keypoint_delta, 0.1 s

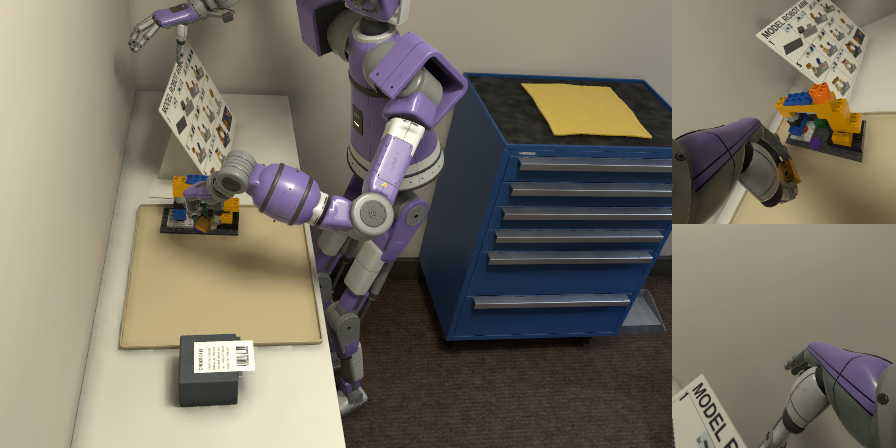R -356 784 1610, -35 92 -18, -82 -39 -42, 96, tips 15 -12 123, 21 106 124, 4 106 125, -13 107 122. L -190 1018 1260, 0 100 0, 81 0 -58, 27, tips 15 -25 124, 23 -67 126, 6 -67 125, -10 -42 56. Base. Camera 1990, 7 62 78, 99 -11 0

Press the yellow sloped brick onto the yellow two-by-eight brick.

R500500500t500500500r500500500 L486485523485500504515500494t501487497i499508498m500507498r500500500 B500500500
